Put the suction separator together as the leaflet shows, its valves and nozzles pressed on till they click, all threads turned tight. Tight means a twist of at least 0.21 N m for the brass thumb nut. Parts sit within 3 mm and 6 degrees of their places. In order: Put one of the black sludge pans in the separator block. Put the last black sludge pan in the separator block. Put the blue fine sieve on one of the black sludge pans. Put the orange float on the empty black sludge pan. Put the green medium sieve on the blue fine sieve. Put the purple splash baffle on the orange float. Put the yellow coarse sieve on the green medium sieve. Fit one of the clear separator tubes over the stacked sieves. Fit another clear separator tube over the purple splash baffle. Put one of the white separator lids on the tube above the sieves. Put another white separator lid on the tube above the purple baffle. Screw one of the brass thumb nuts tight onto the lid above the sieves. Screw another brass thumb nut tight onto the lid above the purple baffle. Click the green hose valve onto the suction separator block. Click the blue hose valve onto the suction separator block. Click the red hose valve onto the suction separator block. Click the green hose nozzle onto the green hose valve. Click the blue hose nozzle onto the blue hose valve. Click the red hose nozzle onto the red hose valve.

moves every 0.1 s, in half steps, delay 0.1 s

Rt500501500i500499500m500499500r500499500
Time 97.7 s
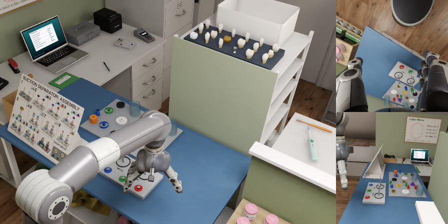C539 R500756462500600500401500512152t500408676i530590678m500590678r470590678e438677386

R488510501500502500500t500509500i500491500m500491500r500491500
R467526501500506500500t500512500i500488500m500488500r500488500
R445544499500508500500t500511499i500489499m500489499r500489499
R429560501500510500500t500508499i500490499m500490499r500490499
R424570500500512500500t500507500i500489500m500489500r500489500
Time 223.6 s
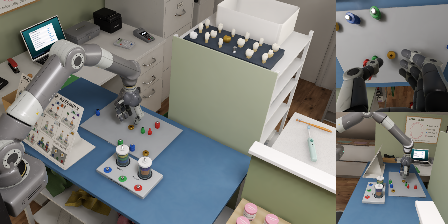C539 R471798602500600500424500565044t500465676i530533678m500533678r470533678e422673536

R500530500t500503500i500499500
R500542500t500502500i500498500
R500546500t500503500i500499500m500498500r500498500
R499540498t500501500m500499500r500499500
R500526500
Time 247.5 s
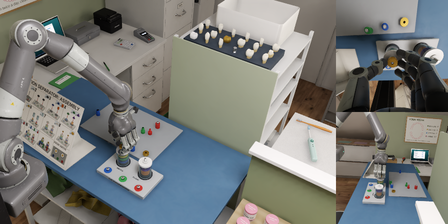C539 R466785542500600500562500421025t500476676i530519677m500525678r470519677e393650529

R503500498500606500500
R503500498500606500500e465540550
R501500497499606498500
R501500497499606498500
R501500497500606500500
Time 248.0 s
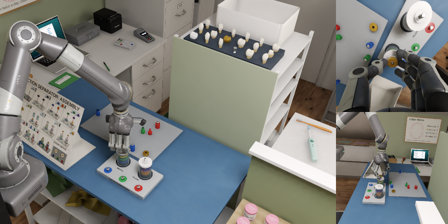C539 R466785542500600500465500406025t500476676i530519677m500525678r470519677e383661541

R501502497500606500500
R501502497500606500500
R499500498500582500500
R499500498500538500500
Rt500508497i500499500m500492498r500499500
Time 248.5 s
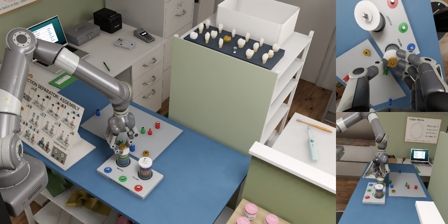C539 R466785542501600500406501467025t500476676i530519677m500525678r470519677e377673550

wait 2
Rt500504499m500496499
Rt500499500i500501500m500499500r500501500
Rt500498500i500502500m500502500r500502500
Rt500497500i500504500m500503500r500504500
Rt500497500i500505500m500504500r500505500
Rt500497500
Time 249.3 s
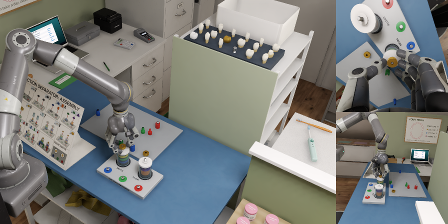C539 R466785542501600500406501467030t500474676i530521677m500527678r470521677e377673550

Ri500503500m500500499r500503500
Rt500498500i500503501m500499500r500503501
R500500500500476500500i500503501r500503501
R500500500500434500500i500503501
R502500499500404500500
